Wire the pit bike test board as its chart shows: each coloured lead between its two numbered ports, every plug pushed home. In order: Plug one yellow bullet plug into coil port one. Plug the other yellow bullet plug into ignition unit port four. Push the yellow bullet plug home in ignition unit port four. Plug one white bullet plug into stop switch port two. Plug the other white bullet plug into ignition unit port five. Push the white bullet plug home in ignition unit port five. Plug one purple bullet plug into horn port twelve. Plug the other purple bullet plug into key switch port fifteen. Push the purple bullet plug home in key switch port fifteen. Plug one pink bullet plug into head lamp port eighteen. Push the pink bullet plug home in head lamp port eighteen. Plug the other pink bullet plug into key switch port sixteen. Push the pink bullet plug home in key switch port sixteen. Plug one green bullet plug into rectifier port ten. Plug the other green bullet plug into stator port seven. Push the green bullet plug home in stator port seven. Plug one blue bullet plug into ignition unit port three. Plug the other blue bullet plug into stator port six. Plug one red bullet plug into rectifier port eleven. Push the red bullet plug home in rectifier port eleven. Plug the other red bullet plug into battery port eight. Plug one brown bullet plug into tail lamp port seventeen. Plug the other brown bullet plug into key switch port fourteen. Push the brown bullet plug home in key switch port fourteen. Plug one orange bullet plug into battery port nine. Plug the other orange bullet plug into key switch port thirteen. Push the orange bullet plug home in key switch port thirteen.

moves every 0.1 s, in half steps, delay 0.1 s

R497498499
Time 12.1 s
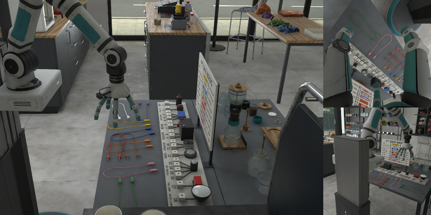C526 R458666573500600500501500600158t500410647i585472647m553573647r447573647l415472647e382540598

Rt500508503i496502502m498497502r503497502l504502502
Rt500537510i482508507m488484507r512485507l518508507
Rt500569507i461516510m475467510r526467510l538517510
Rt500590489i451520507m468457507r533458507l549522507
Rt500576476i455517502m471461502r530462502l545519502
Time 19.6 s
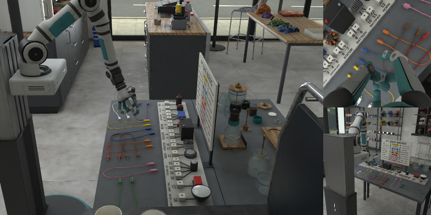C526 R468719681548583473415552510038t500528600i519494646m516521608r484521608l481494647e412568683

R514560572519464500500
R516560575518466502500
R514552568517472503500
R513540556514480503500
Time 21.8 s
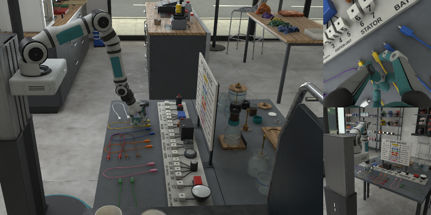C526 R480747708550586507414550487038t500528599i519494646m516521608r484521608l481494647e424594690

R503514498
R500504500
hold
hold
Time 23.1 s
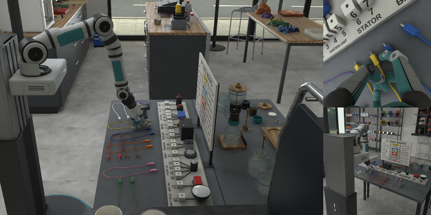C526 R481751708550586508415551487038t500528600i519494646m516521608r484521608l481493646e426599690

Ri502500501
hold
Ri503500502
R497498499
R497496499499500503500
hold
Ri502501500
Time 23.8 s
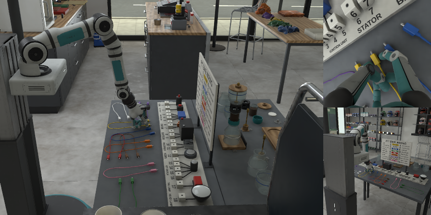C526 R481751708549587508414549487038t500528599i521494648m516521608r484521608l480494646e426598690

R499498498i500501498
Ri499501498
Ri498500498l502500500
Ri492502499l509502498
Ri488503493l512504493
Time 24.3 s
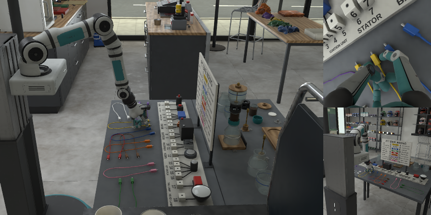C526 R481751708549587508414549487038t500528600i520494646m516521608r484521608l481494646e426598690

Ri488503493l512504493
Ri488503493l512504492
Ri488502492l512502492
hold
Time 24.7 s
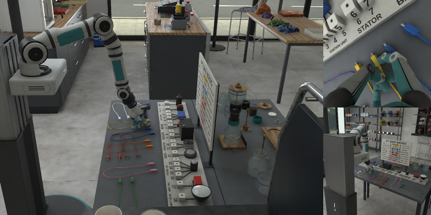C526 R481751708549587508414549487038t500528599i513497643m516521608r484521608l488498643e426598690

Ri488501492l512500493
Ri488500493
hold
hold
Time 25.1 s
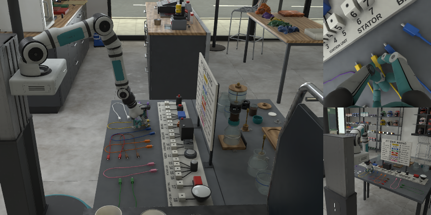C526 R481751708549587508414549487038t500528600i512498642m516521608r484521608l488498642e426598690

R499482498
R497460499502502499500
R496434501503512498500
R494416499507526500500
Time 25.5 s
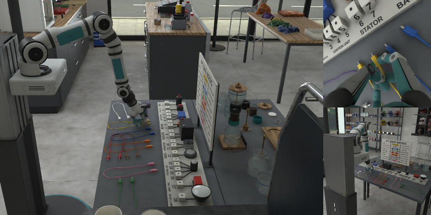C526 R481747708549587508414550488038t500528599i512497642m516521608r484521608l488498642e425595689

R494410502514542503500
R492412503521554503500
R491416504525558505500
R489416502527560504500
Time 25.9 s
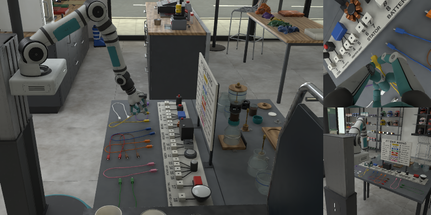C526 R480729709550587502414549518038t500528600i512497642m516521608r484521608l488498642e417579689

R489418502528560503500
R489420502529558505500
R491420501532556505500
R490422499534556504500
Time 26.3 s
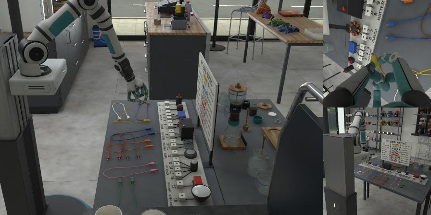C526 R478708710547588500435535568038t500528599i512497642m516521608r484521608l488498642e406562683

R490424499533556502500
R490424499533556502500
R490424499535554503500
R490424499535554503500
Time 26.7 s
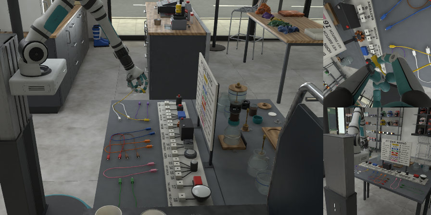C526 R477694711546589502465516592038t500528600i512497642m516521608r484521608l488498642e399554679

R492424498535554503500
R492424498537554502500
R489424498537554502500
R489424498537552502500
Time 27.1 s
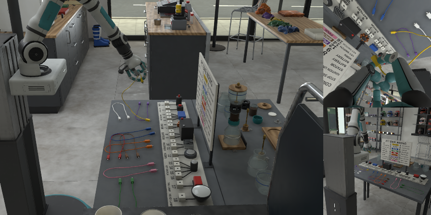C526 R475677711546588508505488599038t500528599i512497642m516521608r484521608l488498642e388545671

R490424499537552502500
R492426498538552503500
R493424497540552502500
R492422496540552502500
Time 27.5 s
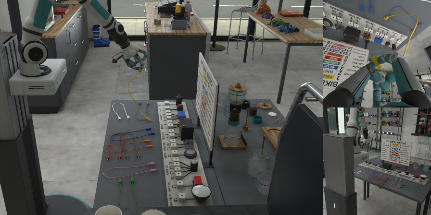C526 R473658711550585515547459578038t500528599i512497642m516521608r484521608l488498642e374538662

R490422499540550502500
R487424506540550502500
R481426518543548503500
R474432529545546506500
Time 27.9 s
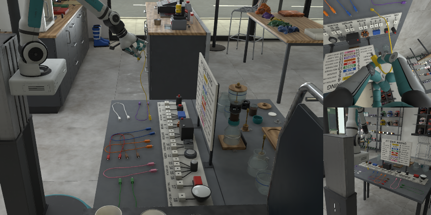C526 R471642713555581520572442538038t500528600i512497642m516521608r484521608l488498642e362534656

R462450544545544511500
R454474557545542513500
R453508563542542520500
R458538559538544528500
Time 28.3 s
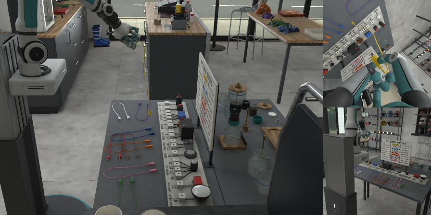C526 R464633722557578528581442498038t500528599i512497642m516521608r484521608l488498642e357534653

R469564547529538529500
R482582534521530524500
R502598528511512517500
R523606528502494511500
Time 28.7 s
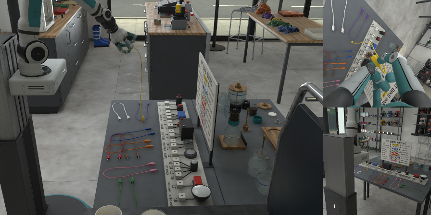C526 R457649734548582530585464461038t500528600i512497642m516521608r484521608l488498642e368536663

R548604536501486502500
R561594541504488495500
R545560528504492495500
R519524511502494496500
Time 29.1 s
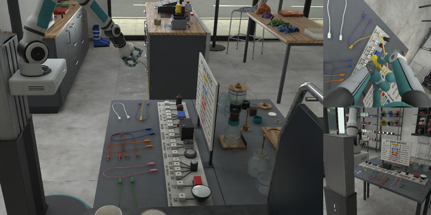C526 R466669742545583534588466467038t500528599i512497642m516521608r484521608l488498642e383544675

R507506503
R508506502501498497500
R511510502501498497500
R509510503501498497500
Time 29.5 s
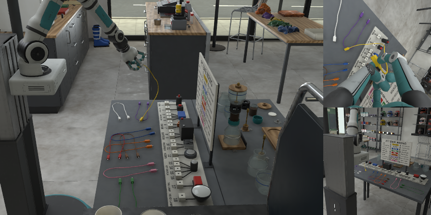C526 R470674744545582536588464469038t500528600i512497642m516521608r484521608l488498642e388547679

R508510504502498499500
R506508506502498496500
R508508504
R508508502501500497500
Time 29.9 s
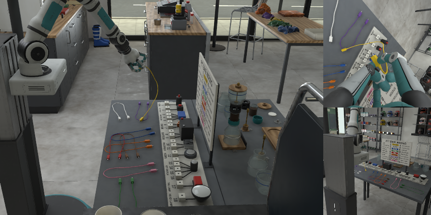C526 R471676746546581537588464470038t500528599i512497642m516521608r484521608l488498642e390549680

R509510503501500497500
R508510504499500496500
R507510503499500496500
R507508503499500496500
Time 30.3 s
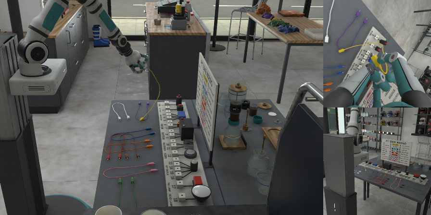C526 R474679747547580538588462470038t500528600i512497642m516521608r484521608l488498642e392551682

R508508504
R511512505499498496500
R522528514499496491500
R534544526499496484500
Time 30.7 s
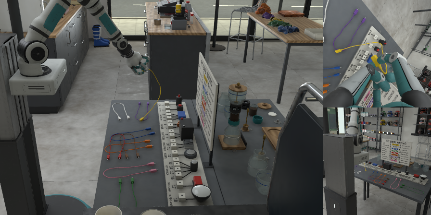C526 R476681749549579538587460471038t500528599i512497642m516521608r484521608l488498642e395553684

R539554530498496482500
R542558535493498478500
R548564540488500472500
R550570543482500469500
